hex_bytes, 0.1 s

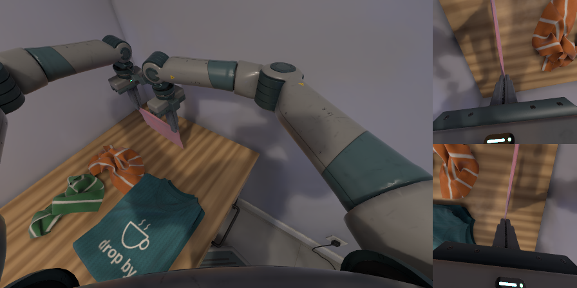R -169 514 480, 0 100 1, 59 0 81, 3. L -360 512 619, -11 99 8, -59 0 -81, 3. Base. Head -3 52. Camera 1479, 0 79 61, 100 0 0

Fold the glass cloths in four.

7C07C97BB8008037C0F5882A8697B680980F7D7F54800800800800800
